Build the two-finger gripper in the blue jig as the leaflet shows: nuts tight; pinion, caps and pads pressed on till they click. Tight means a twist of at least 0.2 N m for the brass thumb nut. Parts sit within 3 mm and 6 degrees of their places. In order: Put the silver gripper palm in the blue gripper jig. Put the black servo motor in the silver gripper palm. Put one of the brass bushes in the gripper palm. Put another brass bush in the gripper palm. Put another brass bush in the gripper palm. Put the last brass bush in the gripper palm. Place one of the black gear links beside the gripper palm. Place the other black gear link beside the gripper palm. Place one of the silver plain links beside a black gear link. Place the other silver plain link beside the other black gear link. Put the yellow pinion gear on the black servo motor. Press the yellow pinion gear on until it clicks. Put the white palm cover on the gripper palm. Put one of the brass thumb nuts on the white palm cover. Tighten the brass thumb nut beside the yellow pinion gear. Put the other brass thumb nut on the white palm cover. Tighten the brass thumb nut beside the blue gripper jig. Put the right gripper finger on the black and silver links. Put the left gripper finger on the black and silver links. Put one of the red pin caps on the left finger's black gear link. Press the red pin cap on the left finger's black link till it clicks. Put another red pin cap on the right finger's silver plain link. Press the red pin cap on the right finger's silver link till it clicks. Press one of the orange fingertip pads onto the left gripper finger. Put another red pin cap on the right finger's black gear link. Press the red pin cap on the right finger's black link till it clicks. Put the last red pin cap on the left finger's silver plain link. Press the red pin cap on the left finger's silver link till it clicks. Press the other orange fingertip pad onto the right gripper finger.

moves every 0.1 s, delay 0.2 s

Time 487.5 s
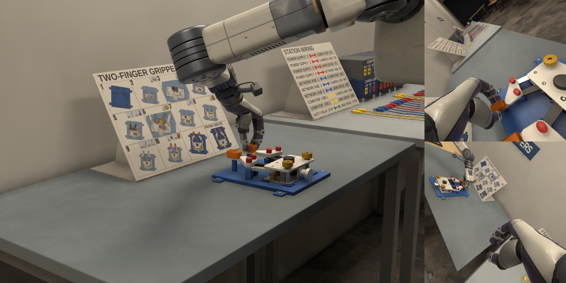C514 R647530677500600500401500516018t515530625i524563626m507564626r490540566l479539559e724485614 L523596615500600500434500425016t515468624i524437625m507438625r490458558l478458552e492528521

hold
L500502500
hold
L500503500
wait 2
L500505500
L500508500
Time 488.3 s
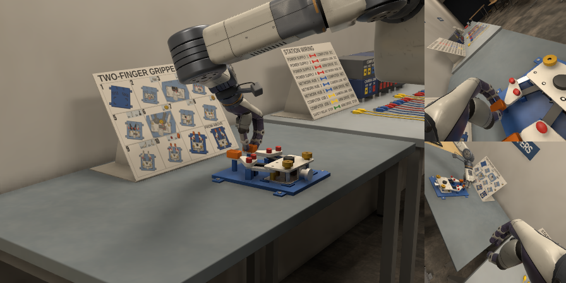C514 R647530677500600500401500516018t515530625i524564626m507564626r490540566l479539559e724485614 L524596615500600500434500425016t515468624i523437625m505438625r490457556l478458551e492528521

L500510500
L499512500
L499513500t503468486m500515494
Lt504468486m500516493
hold
L500512499
hold
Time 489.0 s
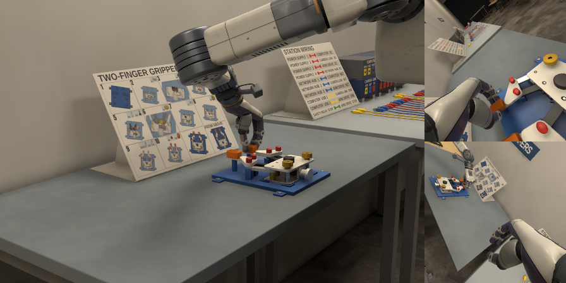C514 R647530676500600500401500516018t515530625i524564626m507564626r490540566l479539559e724485614 L524597615500600501434500425016t515469624i523438624m506438625r490457556l478458551e492529521

hold
L500507499
L500504499
L500502499
L500501499
L500501499
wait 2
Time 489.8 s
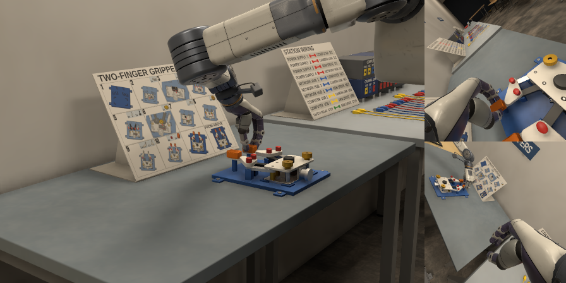C514 R647530677500600500401500516018t515530625i524564626m507564626r490540566l479539559e724485614 L524597615500600500434500425016t515468624i523437625m506438625r490457556l478458551e492528521

Lt502483495i499508498m500509497
Lt499500500i500501500m500501500
Lt500502500i500498500m500498500
Lt500503500i500496500m500496500
Lt500508500i500491500m500491500r500501502l500501501
Lt500508500i501491500m500492500r500502504l501502505
Lt500505500i501497500m500495500r500501503l500501503
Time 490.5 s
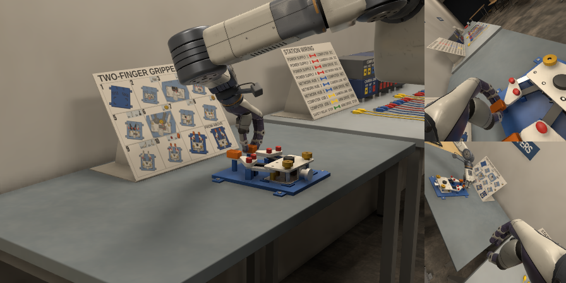C514 R647530677500600500401500516018t515530625i524564626m507564626r490540566l479539559e724485614 L524597615500600500434500425021t515471624i523435625m506435625r490457556l478458551e492528521

Lm500499500r500503504l501502503
Lr500501505l501502503
hold
L500499500r500499503
L500498500l500500501
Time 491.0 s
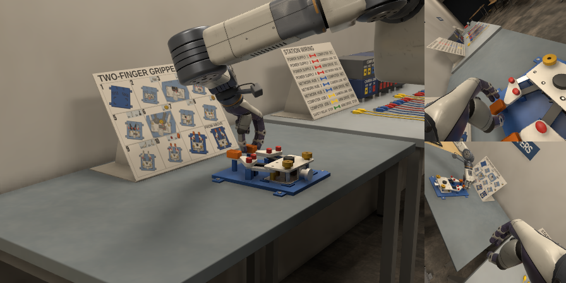C514 R647530677500600500401500516018t515530625i524564626m507564626r490540566l479539559e724485614 L524597615500600500434500425035t515479624i524429625m506428625r490461563l479461556e492528521

L500496500l500500501
L500493500r500500501
L499485499l500499501e496490498
L498474497e493484495
L495463490e490479487
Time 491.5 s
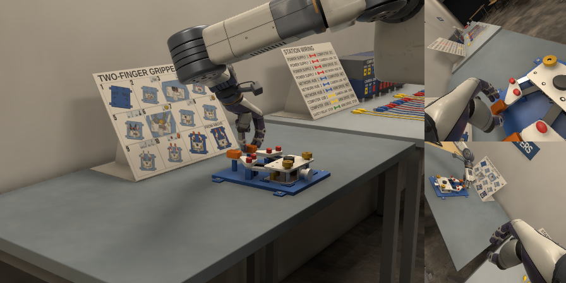C514 R647530677500600500401500516018t515530625i524564626m507564626r490540566l479539559e724485614 L524596615500600500434500425035t515479624i524429625m506428625r490460566l479462559e491528521

L492458480e488477477
L487457470
L483459462
L481466457
L481476455
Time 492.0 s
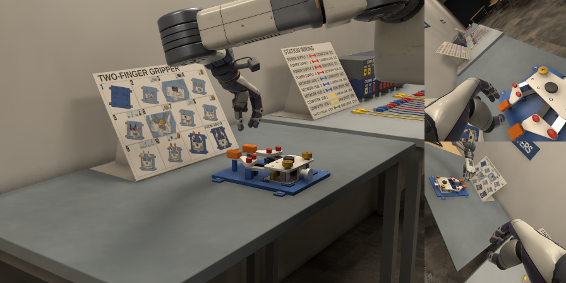C514 R647531677500600500401500516018t515530625i524563626m507564626r490540566l479539559e724486614 L521579608499600500434500425035t515479624i524429625m506428625r490460566l479461559e487518513

L483487460
L485495467
L490500477
L494501487
L497501494
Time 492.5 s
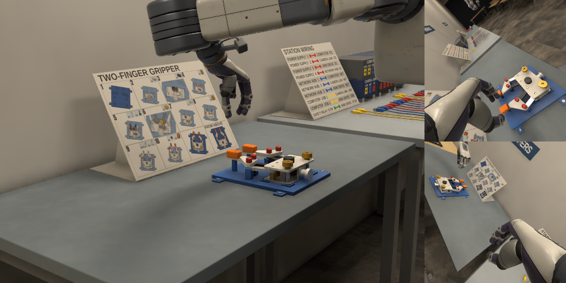C514 R647530677500600500401500516018t515530625i524564626m507564626r490540566l479539559e724486614 L512568589500600500434500425035t515479624i524429625m506428625r490460566l479461559e485513492

Le500497498
L500500500
hold
hold
hold
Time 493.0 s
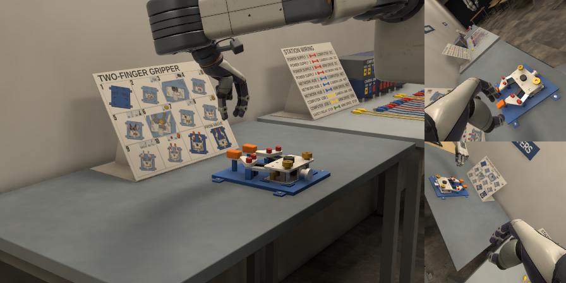C514 R647530677500600500401500516018t515530625i524564626m507564626r490540566l479539559e724485614 L510568585500600500434500425035t515479624i524429625m506428625r490460566l479461559e485512488

hold
hold
hold
hold
hold
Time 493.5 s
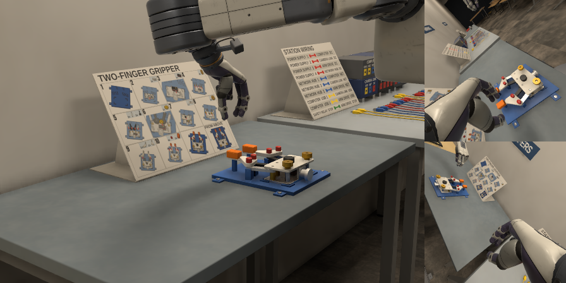C514 R647530677500600500401500516018t515530625i524564626m507564626r490540566l479539559e724485614 L510568585500600500434500425035t515479624i524429625m506428625r490460566l479461559e485512488

hold
hold
hold
hold
hold
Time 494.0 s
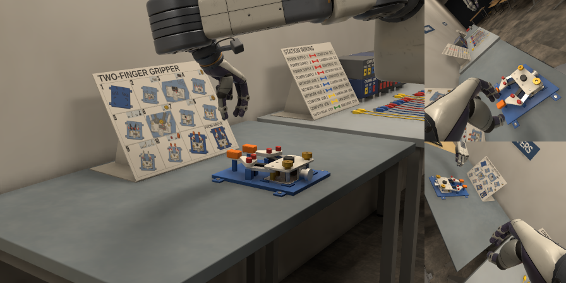C514 R647530677500600500401500516018t515530625i524564626m507564626r490540566l479539559e724485614 L511568585500600500434500425035t515479624i524429625m506428625r490460566l479461559e485512488

done
